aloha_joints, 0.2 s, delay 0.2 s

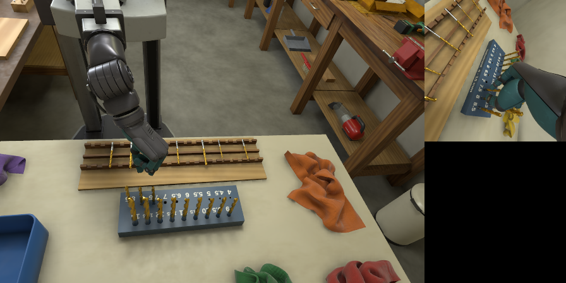R joints -8 81 24 20 -53 -77, 626 127 922, 28 -27 -92, 36 92 -15, 0, tips 20 35 122, 22 62 123, 6 29 74, -9 26 81, -17 28 71. Torso joints 705. Base. Camera 988 141 1468, -61 24 -75, 19 97 15
[-0.147, 1.421, 0.024, 0.351, -0.917, -1.340, 0.00, 0.020, 0.035, 0.122, 0.022, 0.062, 0.123, 0.006, 0.029, 0.074, -0.009, 0.026, 0.081, -0.017, 0.028, 0.071, 0.705, 0.000, 0.000, 0.000]

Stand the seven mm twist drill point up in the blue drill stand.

[0.006, 1.378, 0.036, 0.549, -1.229, -1.552, 0.00, 0.020, 0.035, 0.123, 0.022, 0.062, 0.123, 0.006, 0.029, 0.074, -0.009, 0.026, 0.080, -0.016, 0.028, 0.071, 0.705, 0.000, 0.000, 0.000]
